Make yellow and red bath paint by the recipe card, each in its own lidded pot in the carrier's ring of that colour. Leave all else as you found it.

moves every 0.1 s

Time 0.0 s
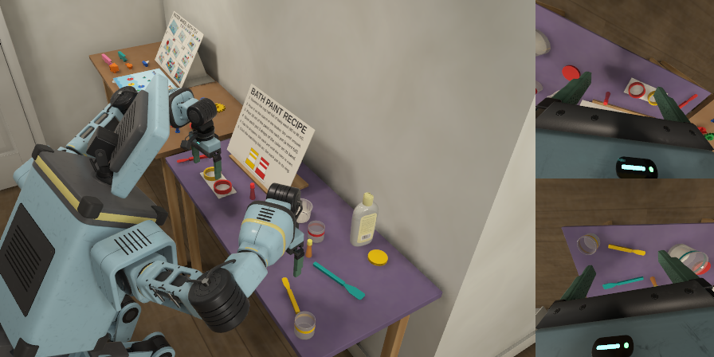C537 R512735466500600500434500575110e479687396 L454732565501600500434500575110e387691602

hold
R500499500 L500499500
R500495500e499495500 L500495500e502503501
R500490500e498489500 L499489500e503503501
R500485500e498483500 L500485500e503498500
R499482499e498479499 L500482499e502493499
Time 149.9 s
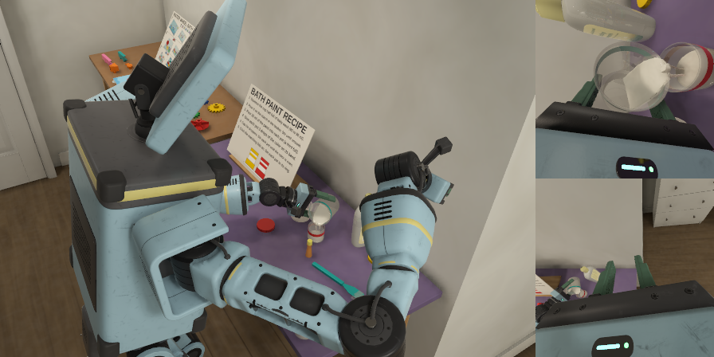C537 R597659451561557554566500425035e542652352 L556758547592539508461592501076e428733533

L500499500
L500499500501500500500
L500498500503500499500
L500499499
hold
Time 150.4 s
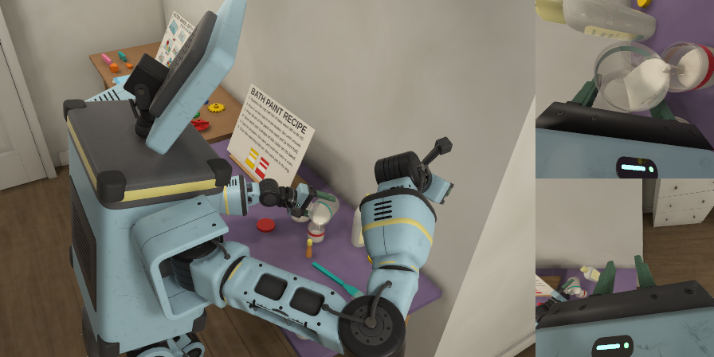C537 R597659451561557554566500425035e542652352 L556758547592538509462592503076e428734532

hold
hold
hold
L500499500501500499500
hold
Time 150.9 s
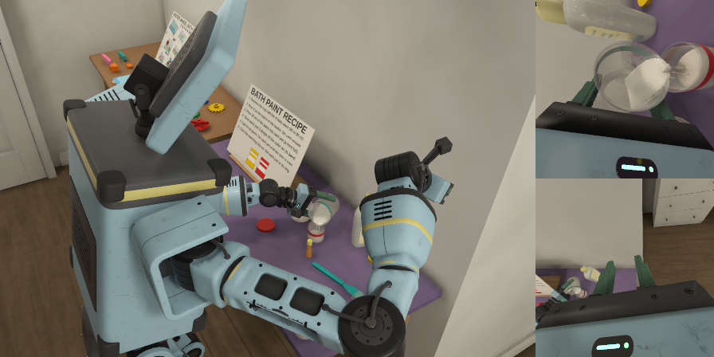C537 R597659451561557554566500425035e542652352 L556758547592537510462593504076e428734532

hold
hold
hold
L499499499501500499500
hold
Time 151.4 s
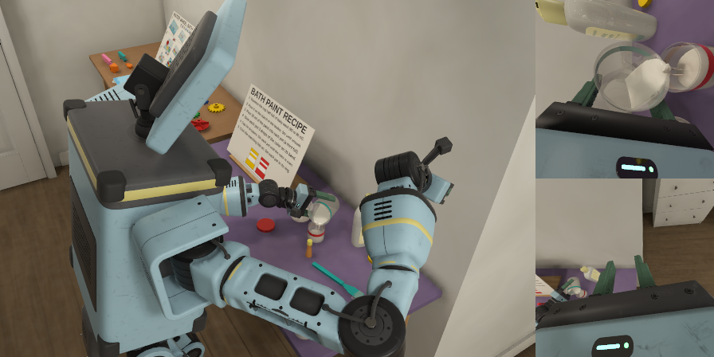C537 R597659451561557554566500425035e542652352 L555757546593536510463593505076e428734532

hold
hold
hold
hold
hold
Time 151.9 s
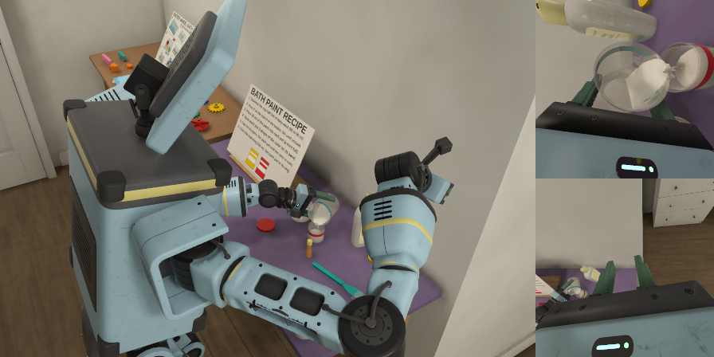C537 R597659451561557554566500425035e542652352 L555757546593536510463593505076e428734531

hold
hold
hold
hold
hold
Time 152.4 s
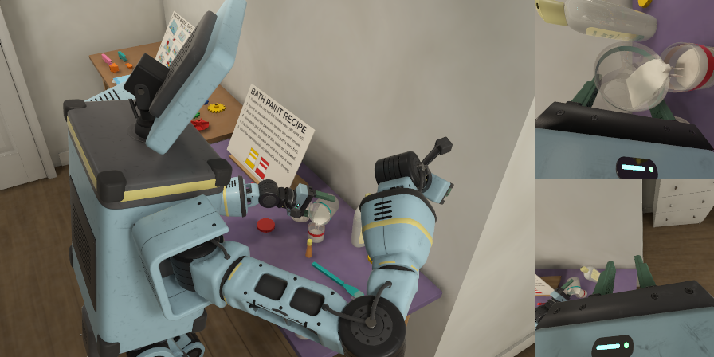C537 R597659451561557554566500425035e542652352 L555757546593536510463593505076e428734531

hold
L501502502493500504500e504495511
L502505503486500509500
L501504503483500511500
L500502501481500511500
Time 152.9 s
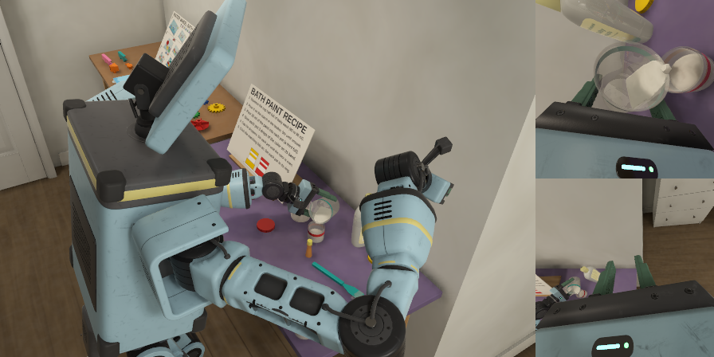C537 R597659451561557554566500425035e542652352 L556759547588547503453588489076e431731537

L500498501481500511500
L500495500482500511500
L500492499483500511500
L499490499485500509500
L499493499491500505500
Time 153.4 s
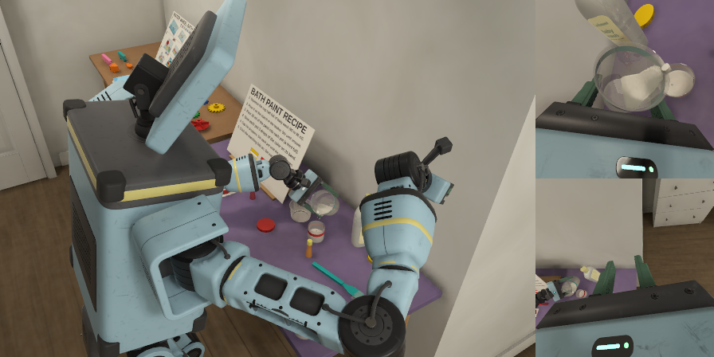C537 R597659451561557554566500425035e542652352 L556755547577562484438568461076e437726543

L500498500497500502500
hold
L500500500
hold
hold
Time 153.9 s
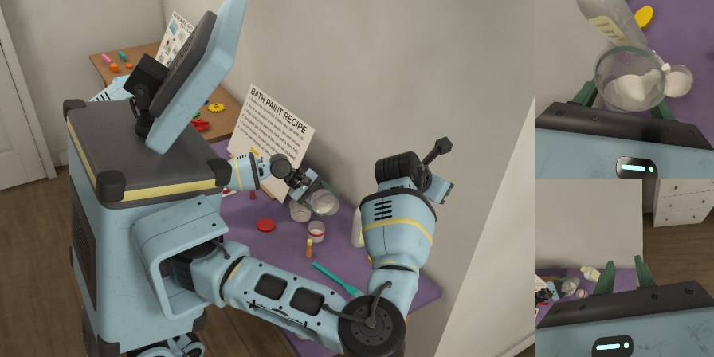C537 R597659451561557554566500425035e542652352 L556755547576562483437566460076e438726543

hold
L493488495497504503500e499495510
L485476489494508507500e498491517
L479469486493510510500
L473472481491511511500
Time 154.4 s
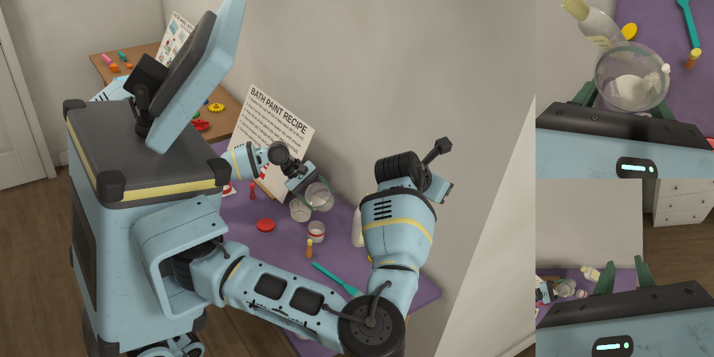C537 R597659451561557554566500425035e542652352 L549746542566568469426555463076e437723549

L467480477490512511500
L462490474491513512500
L458497472491513512500
L456500471490512511500
L455502471490512512500
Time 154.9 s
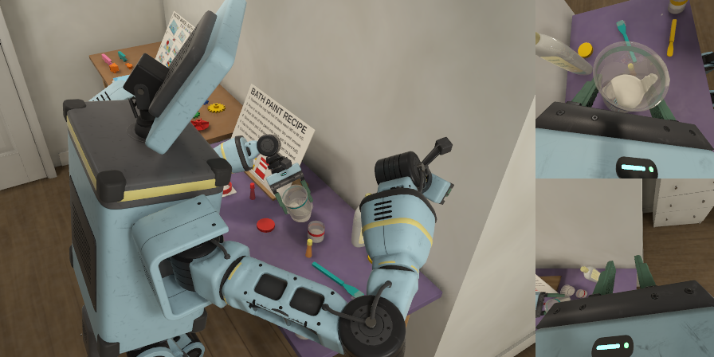C537 R597659451561557554566501425035e542652352 L529742529544572447410535472076e431723553

L456503471490513512500
L459509473490513512500
L463517477491513512500
L469526481491513512500
L474534485491512511500
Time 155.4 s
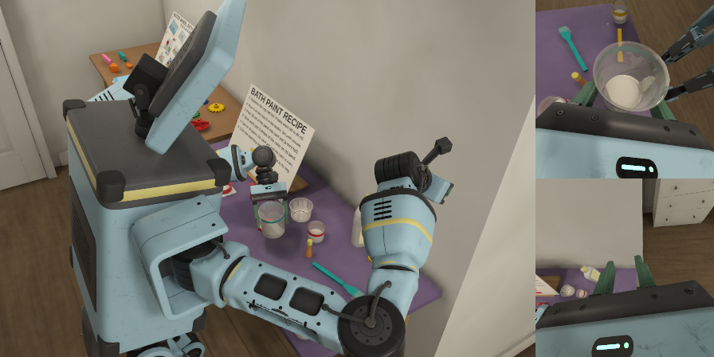C537 R597659451561557554566500425035e542652352 L507752515510566426401508493076e425725551

L482537489492509509500
L488536493495506506500
L494533496497503503500
L498530499499501501500
L500522500
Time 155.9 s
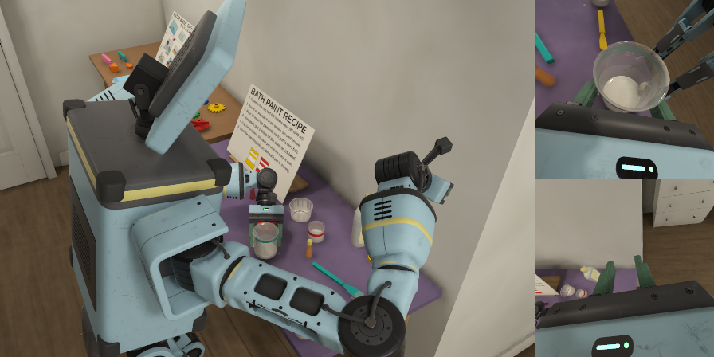C537 R597659451561557554566500425035e542652352 L503770512499561421400500501076e427728547

L500514500
L500507500
hold
hold
hold
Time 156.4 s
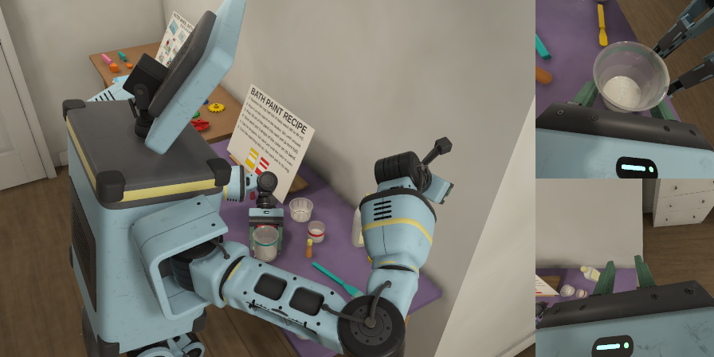C537 R597659451561557554566500425035e542652352 L503772512499561421400500501076e427728546

L500502500501500500518
hold
hold
hold
hold
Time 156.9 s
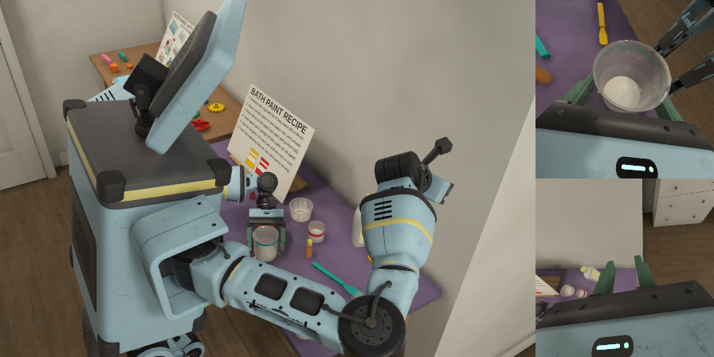C537 R597659451561557554566501425035e542652352 L503773512499562421400500501094e427728546

hold
hold
hold
hold
hold
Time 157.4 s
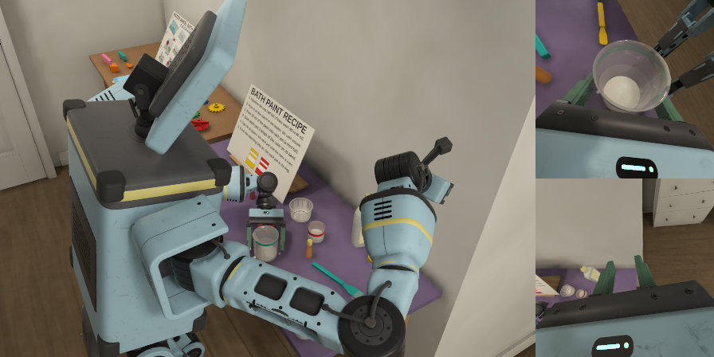C537 R597659451561557554566500425035e542652352 L503773512499562421400500501094e427728546

hold
hold
hold
hold
hold
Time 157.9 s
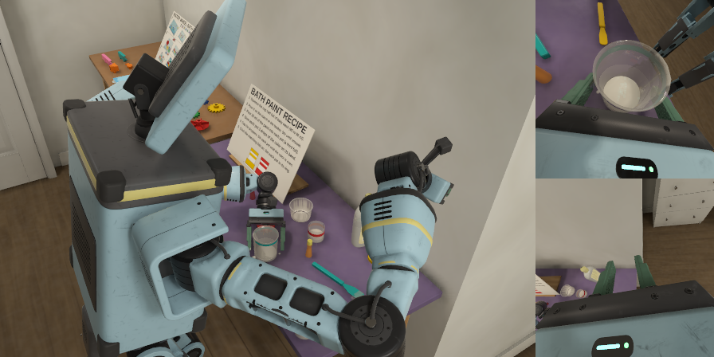C537 R597659451561557554566500425035e542652352 L503773512499562421400500501094e427728546

L500487505500500500516
L500474509
L500467512
L500464512
L501462513
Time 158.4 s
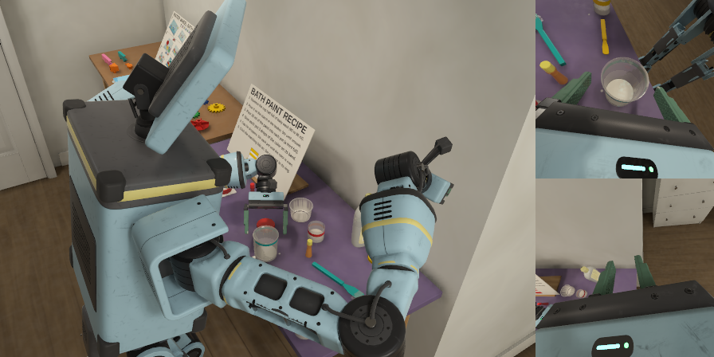C537 R597659451561557554566501425035e542652352 L503757517500562421400500501110e426725551

L501463512
L500468511e502489515
L500473509e501486519
L500485505e500489514
L500496501
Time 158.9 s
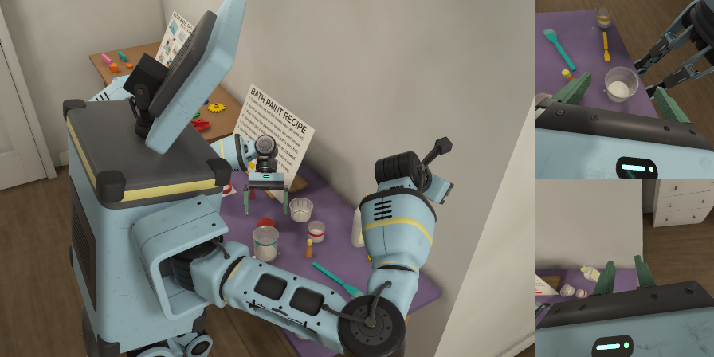C537 R597659451561557554566500425035e542652352 L503743522499562421400500501110e427719559

hold
L500500500
B500500499
B499504492
B498510479
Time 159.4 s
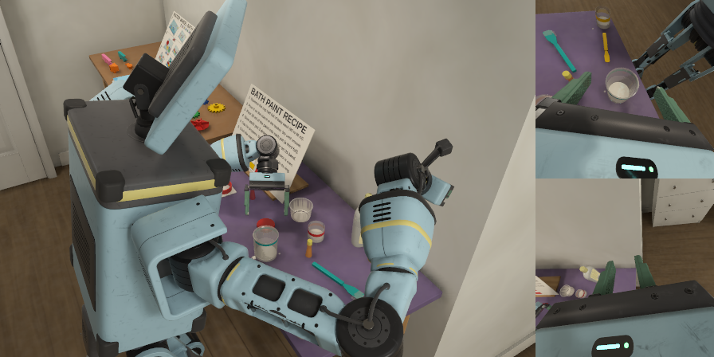C537 R597660449562557553565501424035e541652352 L504743521498562421400500503110e427719559

B497518464
B497524451
B496529441
B496532435
B496533433
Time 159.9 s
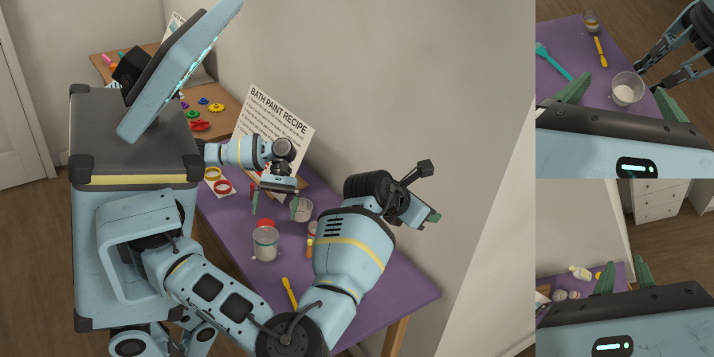C537 R586659431571557541550501413035e513652345 L508743519484562423402500521110e441719570

B496531435
B496529440
B496525449
B497519460
B498512474
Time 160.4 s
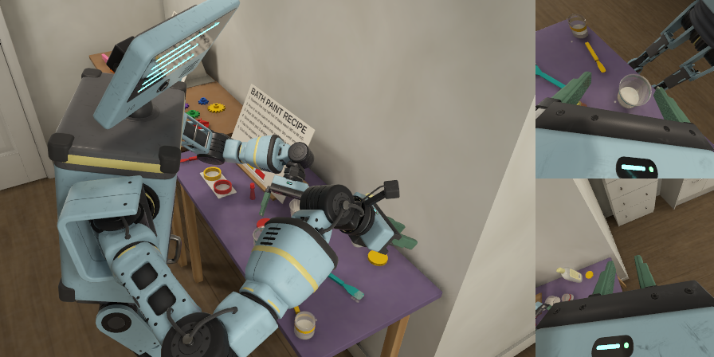C537 R570659412578557525530500405035e480652343 L513743515468562428409500541110e458719579

B499505489
hold
hold
hold
hold
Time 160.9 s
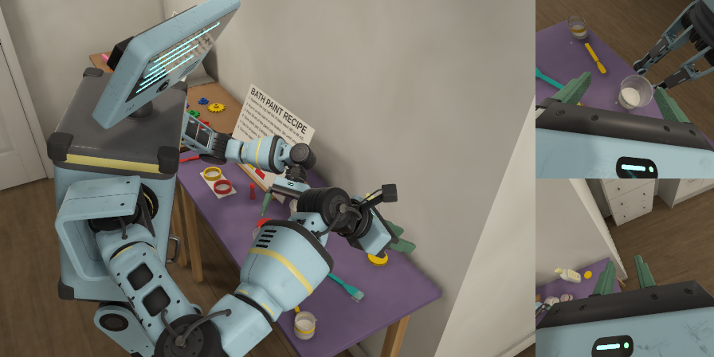C537 R569659410578557523528501404035e477652343 L513743514466562429410500543110e460719579

L506503500505504495460
L512506499510509490460
L516506499513511489460
L516506500513511488460
L516506500513511488500
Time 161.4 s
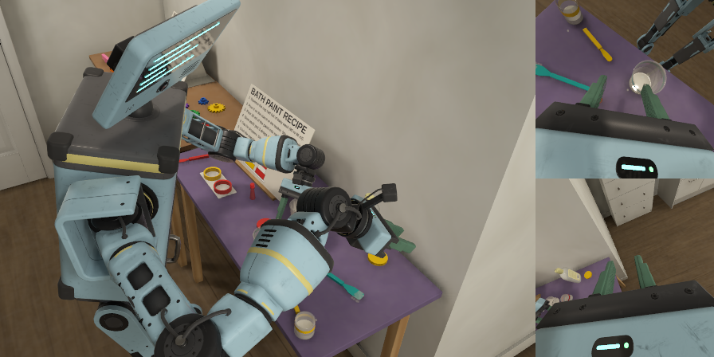C537 R569659410579557523528500404035e477652343 L520746514469580449419506559054e468715577

L516506500513511488500
L516505500513510488500
L517505500513510488500
L517505500512511488500
L517505500512511488500
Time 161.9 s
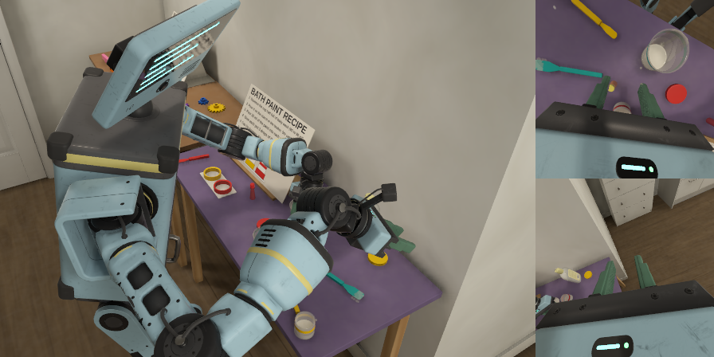C537 R569659410579557523528500404035e477652343 L529749514479594473433507574050e477710572

L517505500513511487500
L517504499513511487500
L517503499512510489500
L515503500511509490500
L509501500506505494500
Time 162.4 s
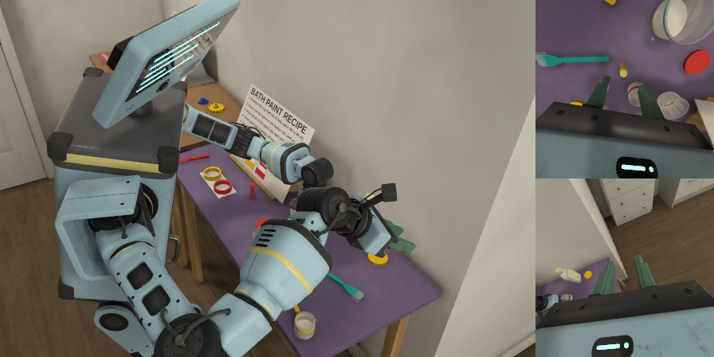C537 R569659410579557523528500404035e477652343 L538751513499600500451500587050e483706568

L503500500502501498500
L501500500500500499500
hold
hold
hold
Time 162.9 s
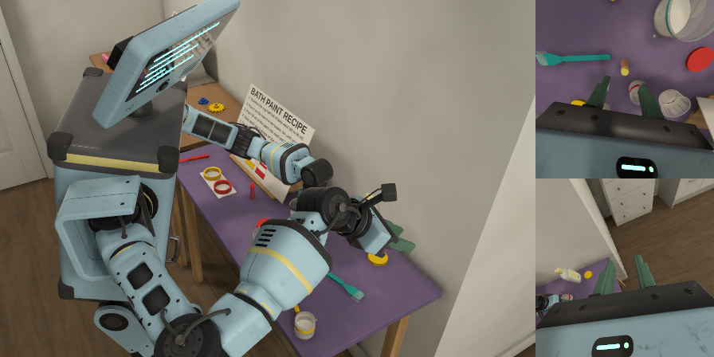C537 R569659410579557523528500404035e477652343 L538751513500600500451500587050e484706567

hold
L498512499
L496524498
L496526498
L499522499
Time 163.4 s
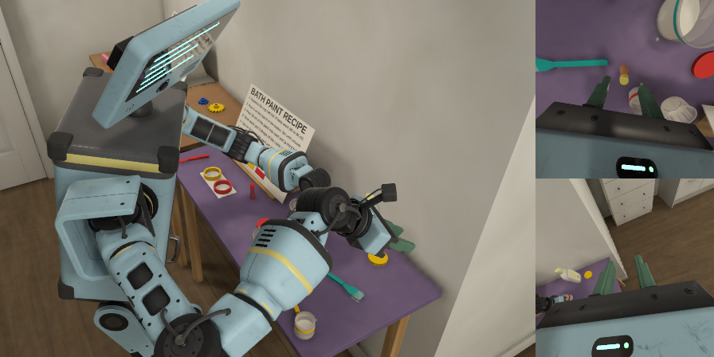C537 R569659410578557523528501404035e477652343 L537759513500600500451500587050e482709566

L500517499
L500511500
L500505500
hold
hold
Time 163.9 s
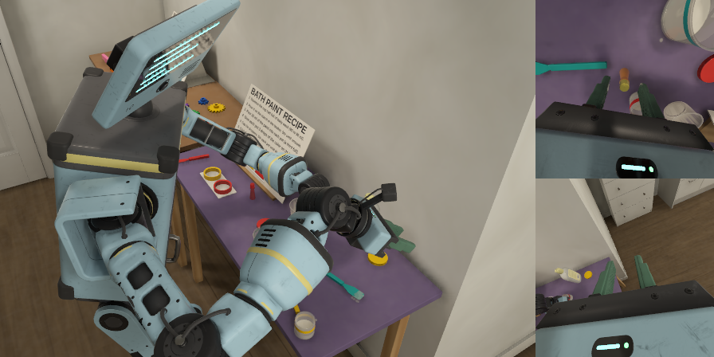C537 R569659410579557523528500404035e477652343 L537765513500600500451500587050e480710565

L500500500500500500460
L500500500500500500460
L500500500500500500460
L500500500500500500470
hold
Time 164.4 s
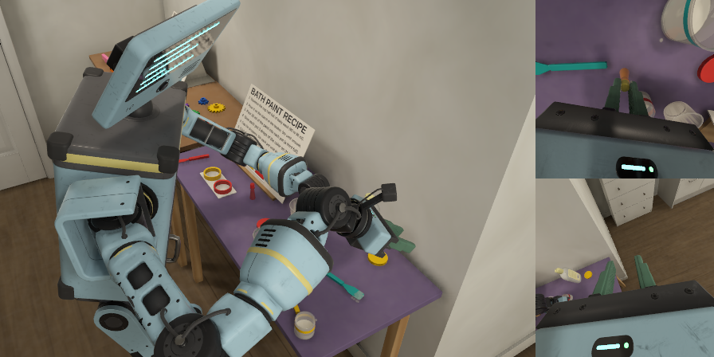C537 R569659410579557523528500404035e477652343 L537765513500600500451500587015e480710565

hold
hold
hold
R495509510499498497516 L500486500
R490519521499497494500 L500472500500501500500
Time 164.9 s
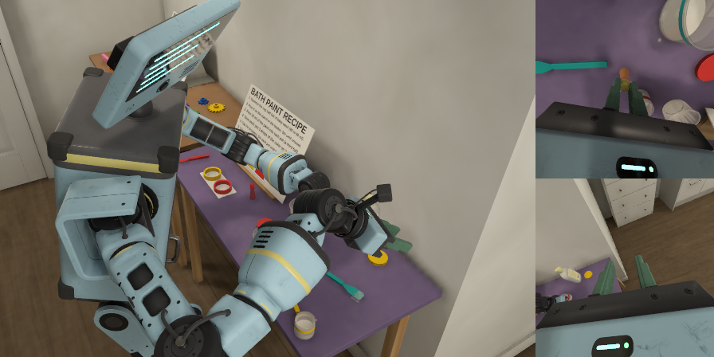C537 R568662413580555524530499405043e477652343 L537760513501600500451500587015e481710566

R487526529498496492500 L501466500500506500500e508486507
R485530534498494490500 L500470499499513499500e508486508
R483532536498494490500 L500479499499523498500e505488509
R482533537498494490500 L500489498498531497500e503491510
R483531537497494489500 L500492497498535497500
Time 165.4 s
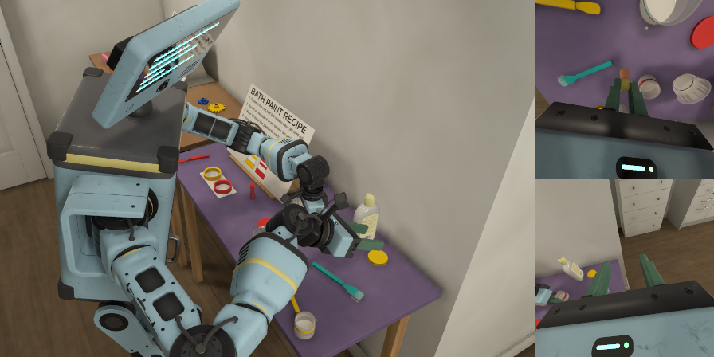C537 R559679432586541531538489408051e480661345 L537749512504600497489503599015e484703570

R483532537497494489500 L500493498499536496500
R482532537498494490500 L500492498499536495500
R482532537498494490500 L500493498500536495500
R482532537497494489500 L500493498500535495500
R482532536497494489500 L500493498501535494500
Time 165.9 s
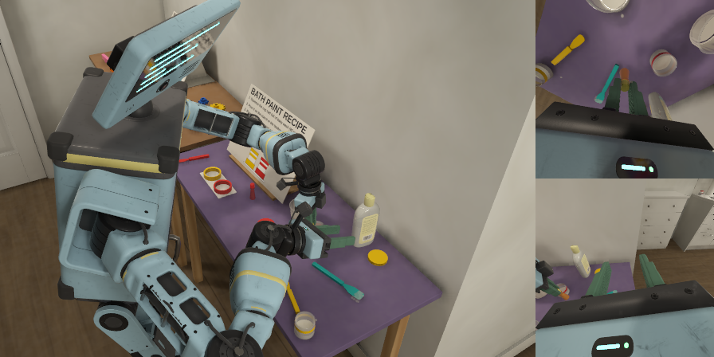C537 R549697452588526539545476414051e487678354 L537744511510599492555501584015e485699575

R482532536498494489500 L500492498501535493500
R482531537498494489500 L500492497501535493500
R481531537498494490500 L500493498501535494500
R481532537498494490500e503531528 L500493497502536494500e502487509
R481532537497494489500 L499493497502536493500
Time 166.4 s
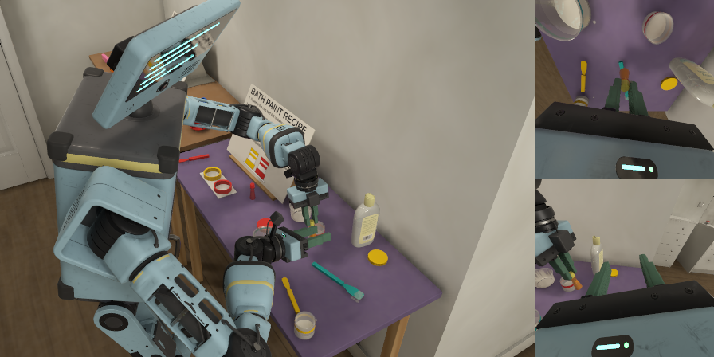C537 R539715473587510548548463420051e490697369 L537740509516598486595489530015e485693580

R481532536497494489500 L500492498502535492500
R481532536498494490500 L500492498503535492500
R482530535498494490500 L499492497503535492500
R484525530498495492500 L500492497503535491500
R488520522498496494500 L500493498504535490500
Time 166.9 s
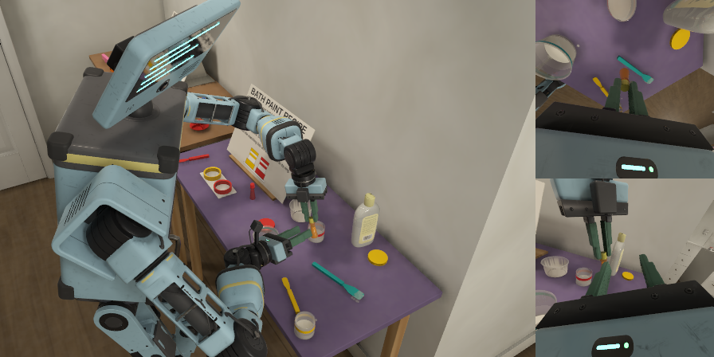C537 R530730491583497556548451427051e488712385 L537736508521596480589473464015e485688584

R493511512 L500493498505534490500
R497504504500499499500 L500492497505534490500
L499492497505534489500
R501500499 L500492497505534488500
L500492498505534488500
